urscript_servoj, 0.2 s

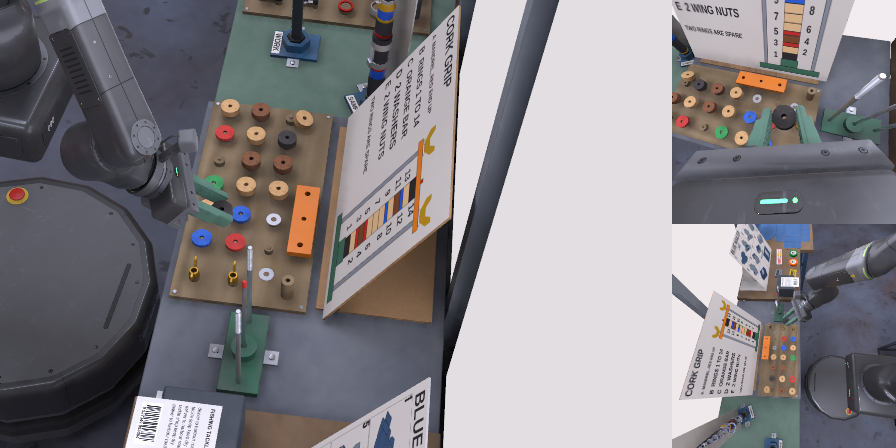R joints 43 42 95 67 45 63, 494 -238 155, 65 28 -70, 39 -92 0, 31. Torso joints 485. Base. Camera 753 -1185 1402, -6 61 -79, 98 18 7
servoj([0.7439, 0.7289, 1.6599, 1.1758, 0.7790, 1.0984])
rq_move(184)
set_torso([0.485])
set_base([0.000, 0.000, 0.0000])

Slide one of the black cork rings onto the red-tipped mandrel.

servoj([0.7837, 0.7381, 1.5318, 1.0593, 0.8401, 1.2367])
rq_move(195)
set_base([0.000, 0.000, -0.0005])
